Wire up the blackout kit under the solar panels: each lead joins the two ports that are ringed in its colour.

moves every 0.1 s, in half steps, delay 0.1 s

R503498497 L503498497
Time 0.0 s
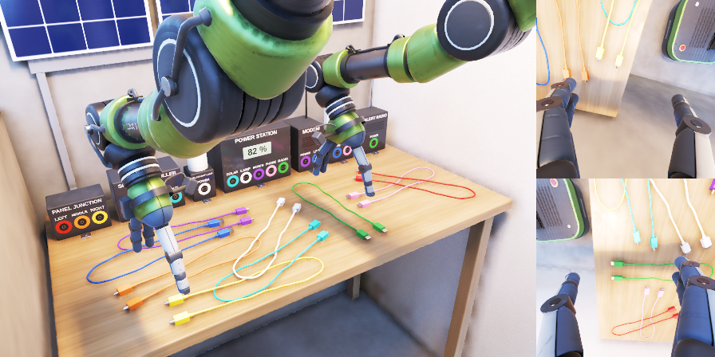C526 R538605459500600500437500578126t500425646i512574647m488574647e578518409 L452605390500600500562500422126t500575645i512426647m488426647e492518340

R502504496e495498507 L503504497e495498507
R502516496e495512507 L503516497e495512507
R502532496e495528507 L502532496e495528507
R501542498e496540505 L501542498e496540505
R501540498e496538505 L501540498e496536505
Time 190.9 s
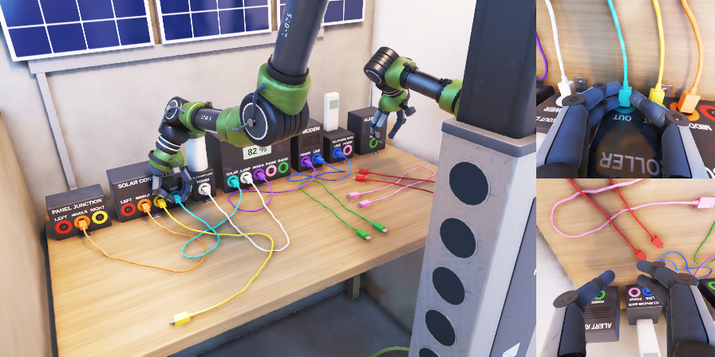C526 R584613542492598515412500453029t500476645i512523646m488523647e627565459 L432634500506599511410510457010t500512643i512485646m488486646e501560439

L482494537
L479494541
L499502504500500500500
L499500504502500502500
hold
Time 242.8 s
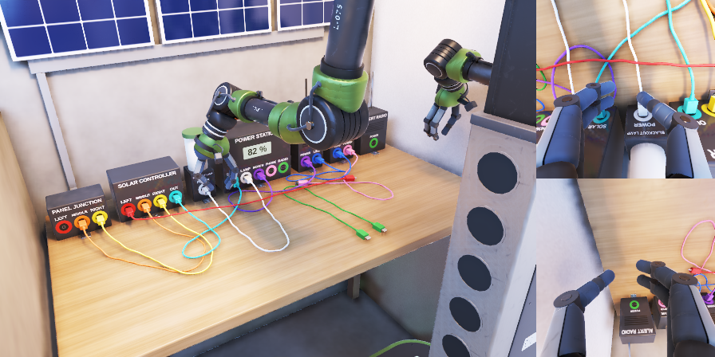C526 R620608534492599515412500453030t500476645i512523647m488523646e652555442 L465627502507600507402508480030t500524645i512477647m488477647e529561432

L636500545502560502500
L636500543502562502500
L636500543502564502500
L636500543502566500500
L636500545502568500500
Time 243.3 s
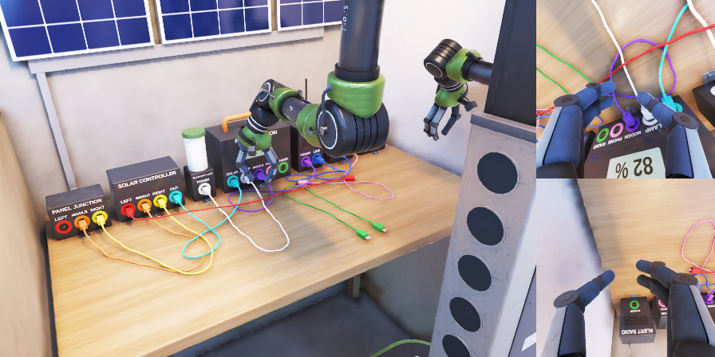C526 R620608534492599515412500453030t500476645i512523647m488523646e652555442 L492627512507600504402506520030t500524645i512477647m488477647e535562425

L636500545502570500500
L636500545504572501500
L636500545504574501500
L638500545504574501500
L638502545504574501500
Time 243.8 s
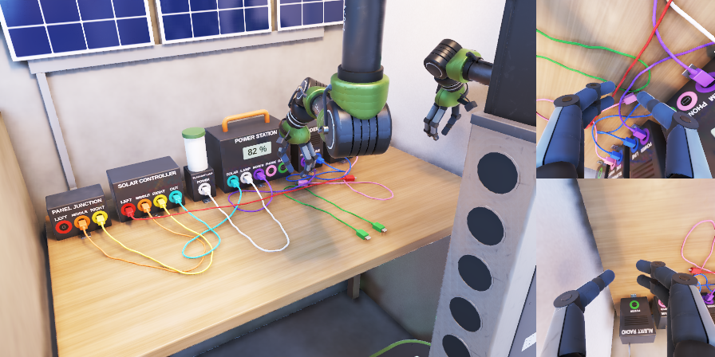C526 R620608534492599515412500453030t500476645i512523647m488523646e652555442 L520627521507600502423504564030t500524645i512477647m488477647e537562423

L636504545504574501500
L630506543504572499500
L617508539504568499500
L595512532504556499500
L571518523502540498500
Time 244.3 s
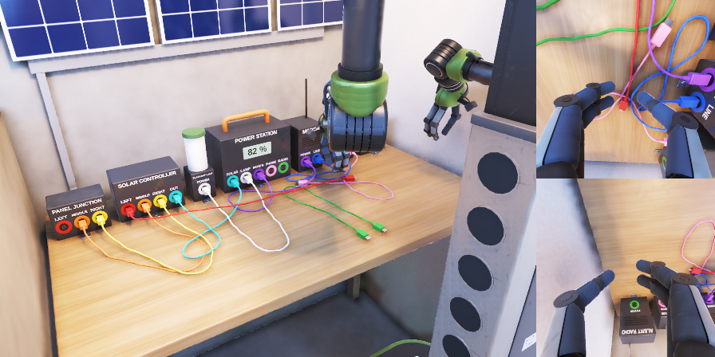C526 R620608534492599515412500453030t500476645i512523647m488523646e652555442 L546628530506600500463502593030t500524645i512477647m488477647e538562428

L546518516502524498500
hold
hold
L502500498500502498500
hold
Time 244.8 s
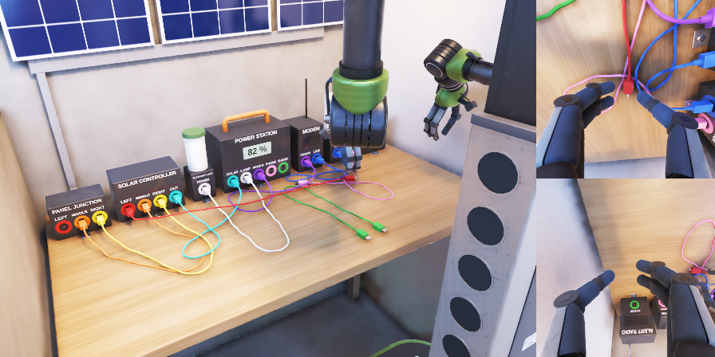C526 R620608534492599515412500453030t500476645i512523647m488523646e652555442 L556631533506600501481501598030t500524645i512477647m488477647e539561432

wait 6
L498500498
hold
hold
L513506505501496506500t500497499i500503499m500503499
L527514510500492510500t500487496i500511497m500511497
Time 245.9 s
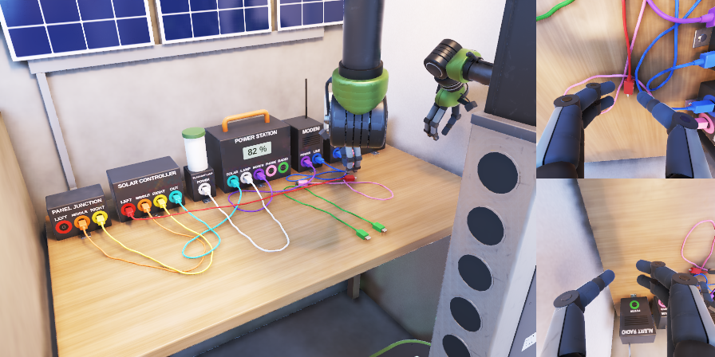C526 R620608534492599515412500453030t500476645i512523647m488523646e652555442 L556631533507600500482501598030t500524645i512477647m488477647e539561432

L538520516499488514500t500496499i500504499m500504499
L539524516499486516500t500486495i500512496m500511496
L530534512t500506503i500495502m500496502
L517540506t500506503m500495502
L504538499
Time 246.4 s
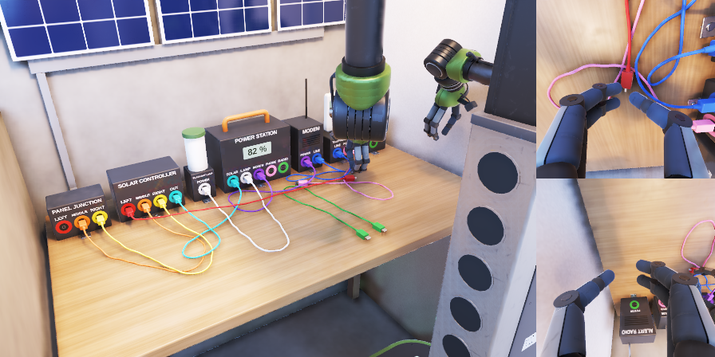C526 R620608534492599515412500453030t500476645i512523647m488523646e652555442 L562635536499600500475500597010t500513642i512487644m488486644e542560438

L495528495
L485516493
L477508493
L469504490
L469500490
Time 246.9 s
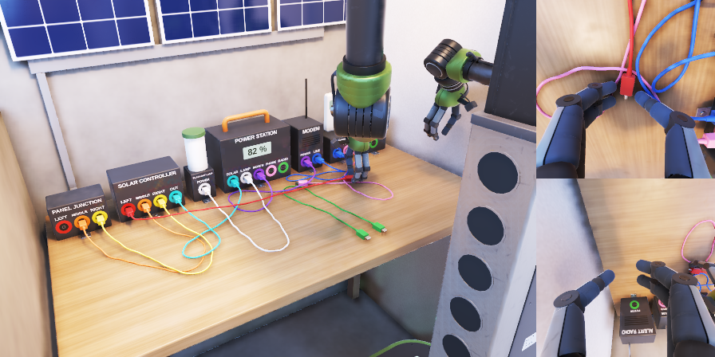C526 R620608534492599515412500453030t500476645i512523647m488523646e652555442 L561641535498600500474500597025t500522646i512479647m488479646e542560439

L477500491
hold
hold
Lt500496500i500505500m500503501
L498500498t500495500m500504500
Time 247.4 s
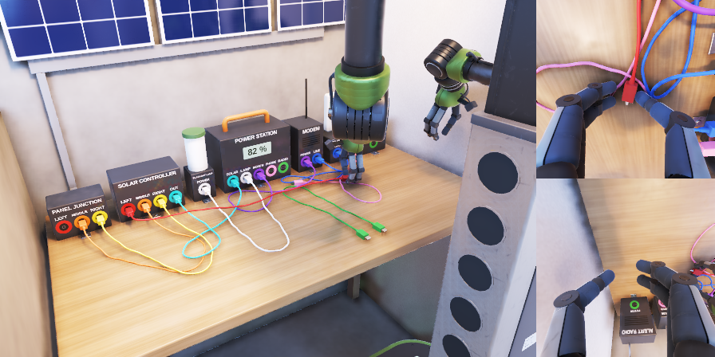C526 R620608534492599515412500453030t500476645i512523647m488523646e652555442 L557641534498600500474500597025t500522646i512479647m488479646e541560437

Lt500495500i500506500m500505500
Lt500494500i500506500m500506500
Lt500494500i500506500m500506500
Lt500497500i500506500m500506500
Lt500500499i500501499m500507499
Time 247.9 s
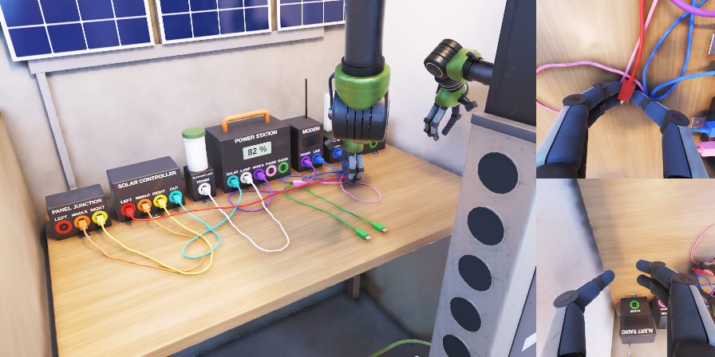C526 R620608534492599515412500453030t500476645i512523647m488523646e652555442 L557641534498600500474500597014t500515646i512485647m488482647e541560437

Lm500507499
Lt500500499m500507499
Lm500507499
Lt500492497i500506498m500507497
Lt500476488i500519492m500520491
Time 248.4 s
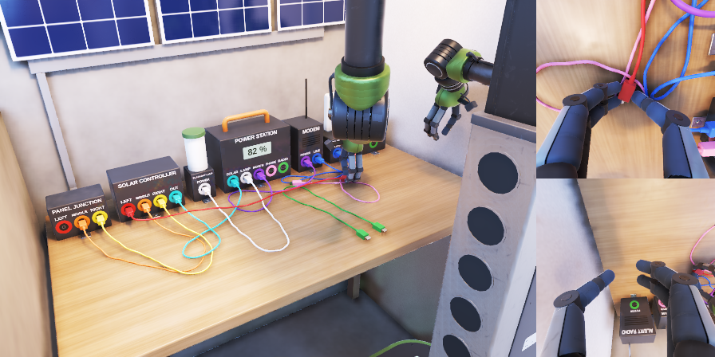C526 R620608534492599515412500453030t500476645i512523647m488523646e652555442 L556641534498600500474500597013t500516646i512486647m488486648e541560437

Lt500463476i500530484m500530483
Lt500461472i500533480m500533480
Lt500467478i500530484m500528484
Lt500471482i500528486m500523488
Lt500468479i500532483m500526485
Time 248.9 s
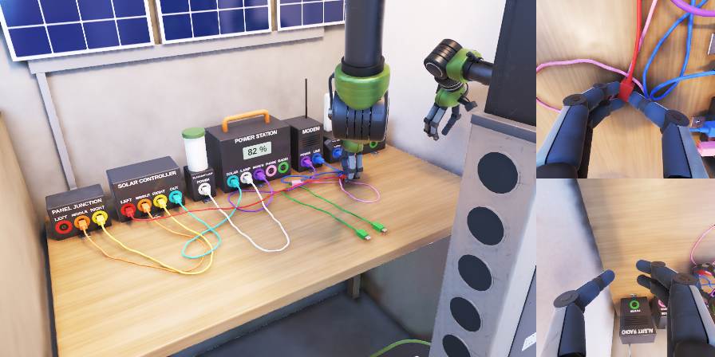C526 R620608534492599515412500453030t500476645i512523647m488523646e652555442 L557641534498600500474500597005t500511643i512486647m488492645e541560437

Lt500465475i500535480m500529483
hold
hold
L500500498
L500494498
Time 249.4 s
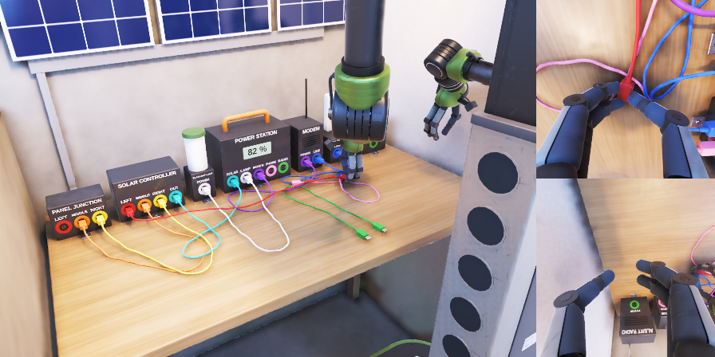C526 R620608534492599515412500453030t500476645i512523647m488523646e652555442 L557641534498600500474500597005t500511642i512486647m488492645e541560437

L500486498
L498470498t500468478i500534480m500527483
L500456498t500473484i500531484m500524487
L500452498t500477487i500528486m500520489
L500456498
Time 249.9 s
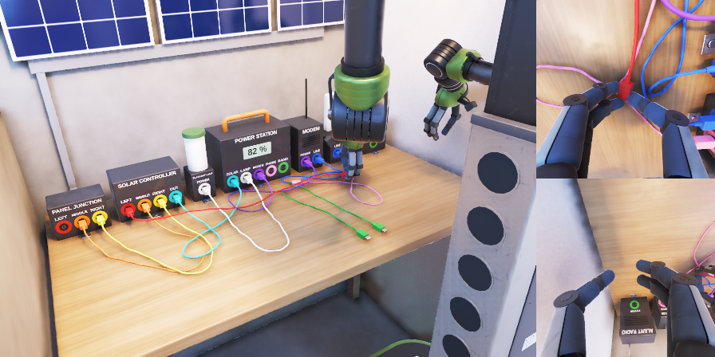C526 R620608534492599515412500453030t500476645i512523647m488523646e652555442 L556637534498600500474500597005t500510642i512485647m488492645e541560436

L500470498t500476487
hold
hold
hold
hold
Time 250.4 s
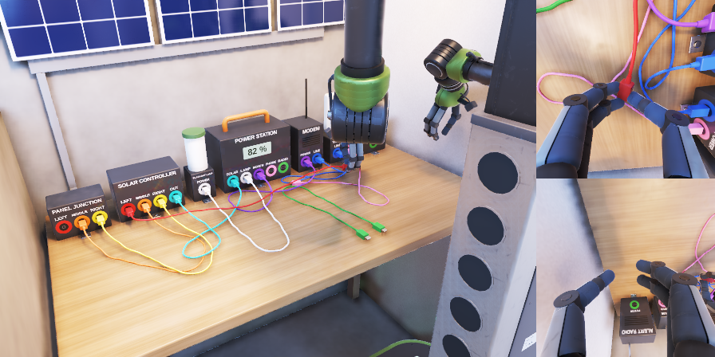C526 R620608534492599515412500453030t500476645i512523647m488523646e652555442 L557632534498600500474500597005t500511642i512485647m488492645e541561435

L489500483500498500500
L477502465500498498500
L460504438501496496500
L449508420502496492500
L443516412502492488500
L448528418503492486500
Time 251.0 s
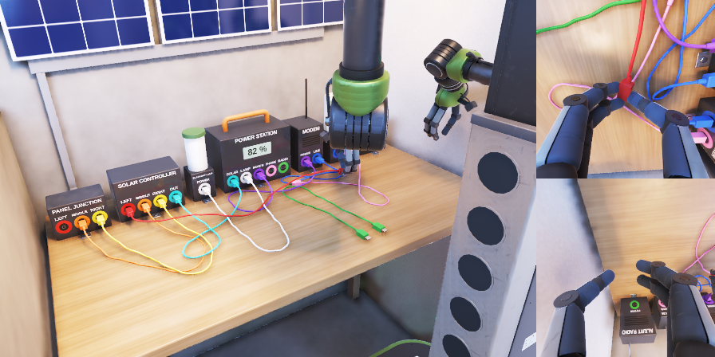C526 R620608534492599515412500453030t500476645i512523647m488523646e652555442 L552632527500600500473500596005t500511642i512485647m488492645e538562427

L462540439
L477544465503496495500t500482491i500522490m500516492
L491536486t500494498i500508498m500506498
L497524493t500501500i500499500m500499500
Lt500502500i500498500m500498500
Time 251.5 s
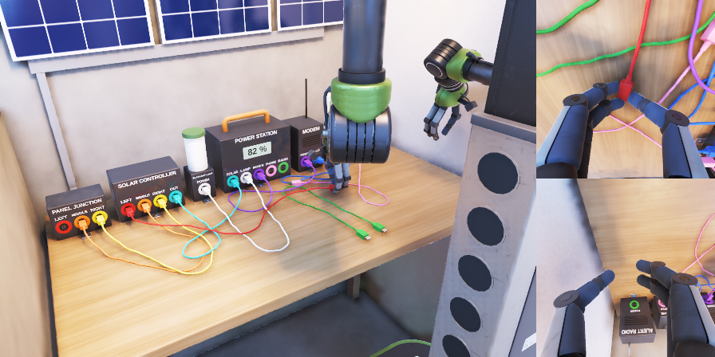C526 R620608534492599515412500453030t500476645i512523647m488523646e652555442 L544639516506600502469500595006t500511643i512485648m488492645e536562415

L500504498t500503500i500497500m500496500
Lt500503499i500496499m500495500
L498500498t500510501i500493499m500487501
L500496500t500511502m500488501
L500492500t500507502i500497499m500491501
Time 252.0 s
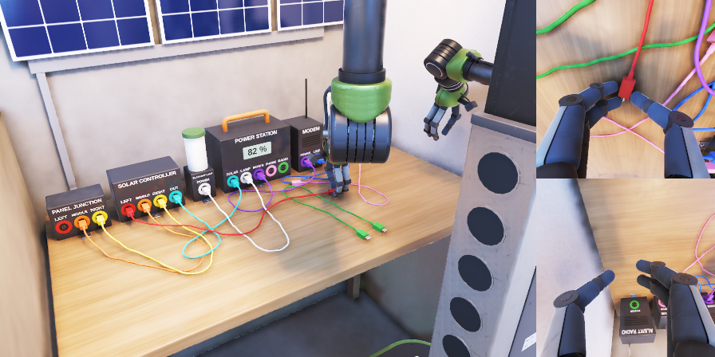C526 R620608534492599515412500453030t500476645i512523647m488523646e652555442 L544641516506600502469500595017t500517643i512480647m488486645e536562415

L500480498
L500464498t500500501
L500446498
L500440498
L500452498
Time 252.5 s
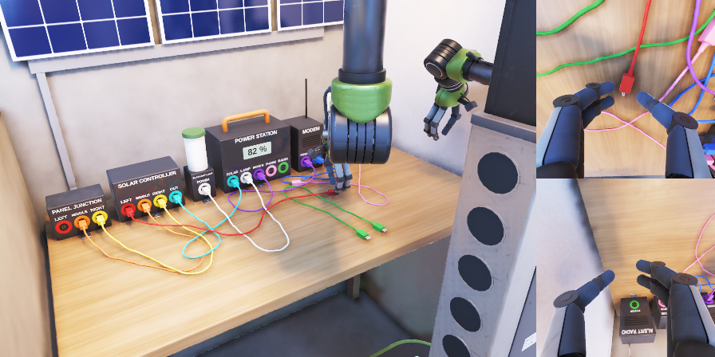C526 R620608534492599515412500453030t500476645i512523647m488523646e652555442 L544636516506600502469500595030t500524645i512477646m488477646e536562414

hold
hold
hold
hold
B500501500
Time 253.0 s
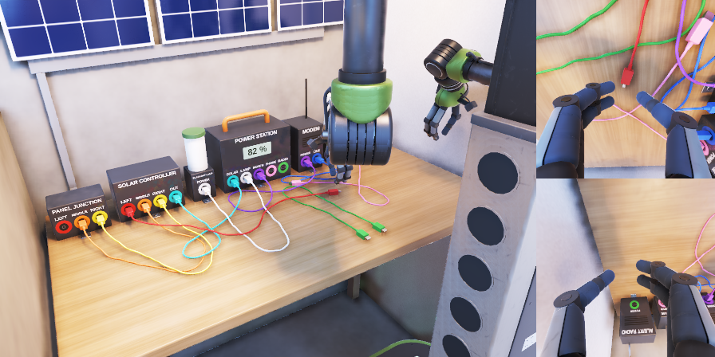C526 R620608534492599515412500453030t500476645i512523647m488523646e652555442 L544630516506600502469500595030t500524645i512477646m488477646e536561413

B501509500
B501523500
L496500497500500498500 B502539500
B502550500
B503555500
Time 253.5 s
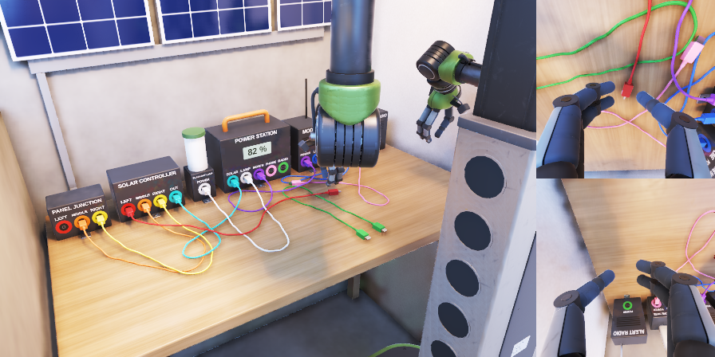C526 R611609530491599515412499453030t500476645i512523647m488523646e644555439 L536630511506600502469500595030t500524645i512477646m488477646e528561409

B502552500
B502542500
B501527500
B501511500
hold
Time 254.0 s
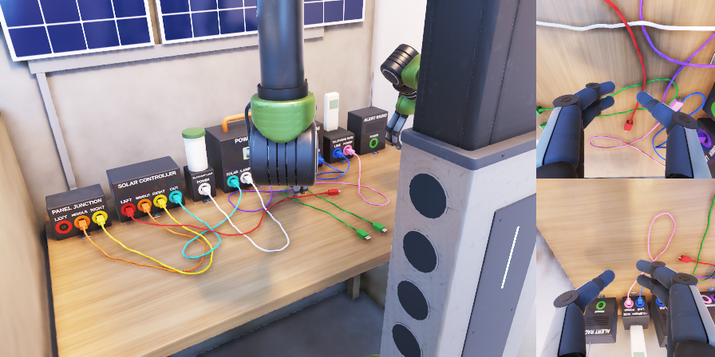C526 R589608519493599515412501453030t500476645i512523647m488523646e623555428 L514630501507600502469500595030t500524645i512477646m488477646e507561399

hold
hold
hold
hold
hold
